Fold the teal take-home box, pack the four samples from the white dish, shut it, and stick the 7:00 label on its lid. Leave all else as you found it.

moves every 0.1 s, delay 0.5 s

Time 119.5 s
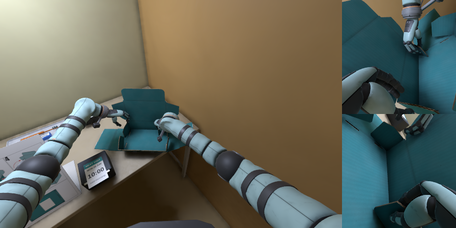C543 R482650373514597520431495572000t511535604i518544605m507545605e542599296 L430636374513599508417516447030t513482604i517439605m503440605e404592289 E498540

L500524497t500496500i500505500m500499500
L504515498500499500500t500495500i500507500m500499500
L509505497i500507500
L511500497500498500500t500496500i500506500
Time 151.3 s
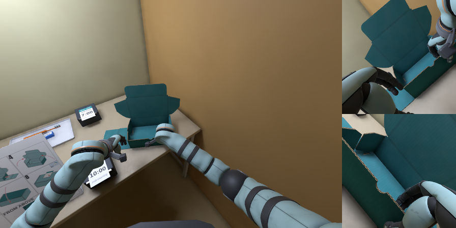C544 R483648356499600506479494598028t513519604i517559605m504560605e548611285 L447623325513598512511510401044t512489605i518433605m503432605e398617250 E498540

R532499502500505499500e520502497 L527498508500504500500 B497511522
R532499502500504499500 L528498507501504500500 B497511522
R532499501500504500500 L528498507501505500500 B497511522
R531498501500504500500 L527499506500505499500 B497511521
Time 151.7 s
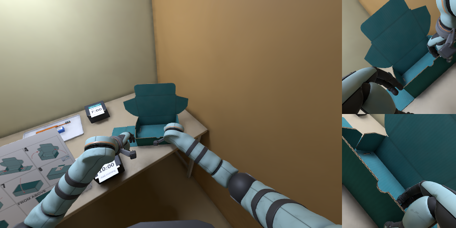C544 R494647358499600506485494599028t513519604i517559605m504560605e554613283 L457623329513599511506510401044t512489605i518433605m503432605e404618257 E498540

R529499500500504500500 L526499505500504499500 B497511520
R527499499500504500500 L524498505500503500500 B497510518
R524498499500504500500 L521498504500503500500e511496513 B497509516
R520498499 L518498503500503500500 B497507514
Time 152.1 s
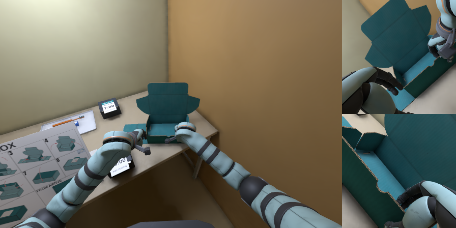C544 R509648359500600506491494599028t513519604i517559605m504560605e563614281 L469623333513599510499510401044t512489605i518433605m503432605e412618264 E498540

R517499499500502500500 L515498502500503500500 B498506512
R513499499500502500500 L512498500 B499504509
R508499499 L507499500 B499503505
L503499500
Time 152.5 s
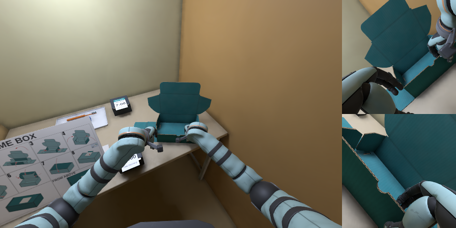C544 R521648359500600506497494600028t513519604i517559605m504560605e570615278 L479623335514599509494510401044t512489605i518433605m503432605e419617269 E498540

R501498499
hold
hold
hold
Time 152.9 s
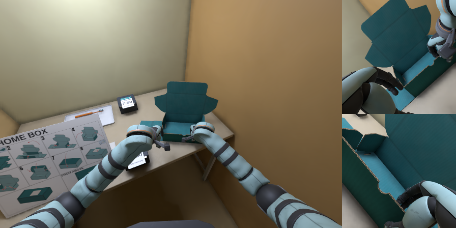C544 R526648359500600505500495600028t513519604i517559605m504560605e573615276 L484623336514599508491510401044t512489605i518433605m503432605e422616272 E498540

hold
R495497497501505500500t500504501i501497501m500495500
R492496495501508500500
R494496495501506500500t500504500i500496500m500495500
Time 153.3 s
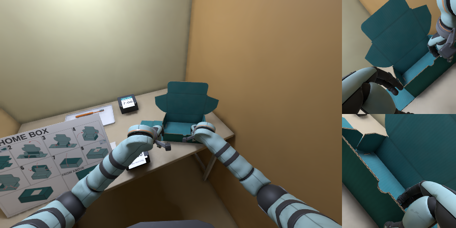C544 R526648359500600505500495600028t513519604i517559605m504560605e573615276 L484623336514599508491510401044t512489605i518433605m503432605e421616272 E498540

Rt500505500i500494500m500495500
Rt500505500i500494500m500495500
Rt500505500i500495500m500495500
Rt500505500i500494500m500495500
Rt500505500i500494500m500495500
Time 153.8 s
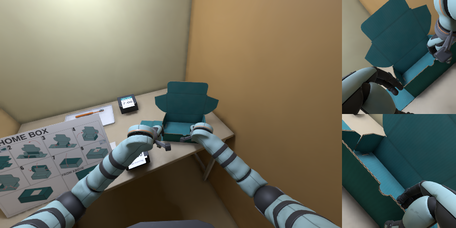C544 R524647358500600506507494600022t513522605i518557606m504556605e570617275 L484623336515599508491510401044t512489605i518433605m503432605e422616272 E498540

Rt500505500i500494500m500494500
Rt500506500i500494500m500494500
R500498499t500506500
R502498500t501508497i499494497m500498498
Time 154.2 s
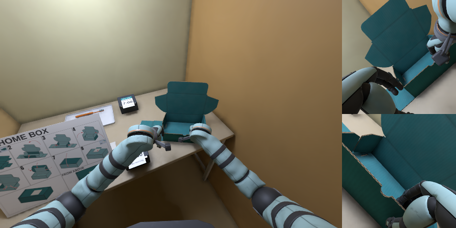C544 R524647358500600507508493599009t513528605i518550606m504549606e569617275 L484623336514599508491510401044t512489605i518433605m503432605e421616272 E498540

R509499502500498500500t502520490i498487493m500494495
R518499505500496500500t504532482i498481489m500490493
R522498506500495500500t505533480i499479487m501489494
R523498506500495500500i500478488
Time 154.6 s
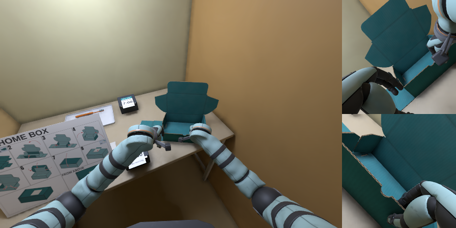C544 R524647358500600507508493599000t513532605i518545606m504545606e570617275 L484623336515599508491510401044t512489605i518433605m503432605e422616272 E498540

R523499505500495500500t506532481i499479488
R522499504500495500500
R521498501500493500500
R521498499500490500500
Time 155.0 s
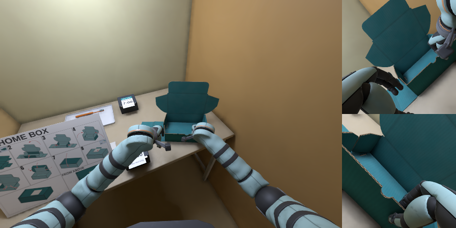C544 R529647360500600507504493600000t512533604i516543605m501544605e575615275 L484623336515599508491510401044t512489605i518433605m503432605e422616272 E498540

R520498496500489500500
R518499494500489500500
R515499493500488500500
R512498493500488500500
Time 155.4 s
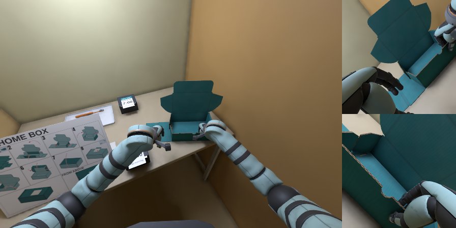C544 R540647362499600506494494600000t512534604i517543605m501543605e584612274 L484623336515599508491510401044t512489605i518433605m503432605e421616272 E498540

R511498494500488500500
R511498494500488500500
R511499495500488500500
R510499495500488500500
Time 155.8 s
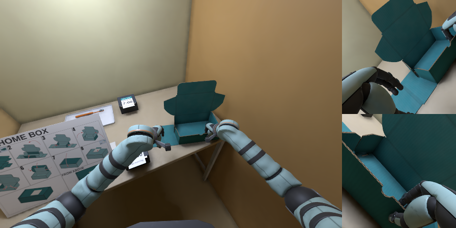C544 R548647360499600506479493597000t512534604i517543605m501543605e593608272 L484623336515599508491510401044t512489605i518433605m503432605e421616272 E498540

R509498495500488500500
R508498495500488500500t503532481i498477487
R509498496500488500500
R508498496500489500500
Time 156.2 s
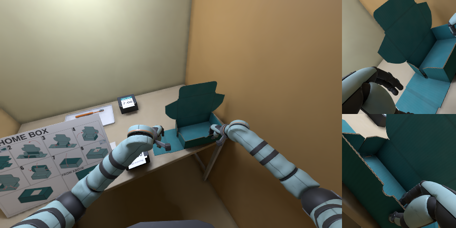C544 R553647358497600506461493592000t513534604i517543605m501542604e600603270 L484623336514599508491510401044t512489605i518433605m503432605e421616272 E498540

R504498497500493500500
hold
hold
R499498499
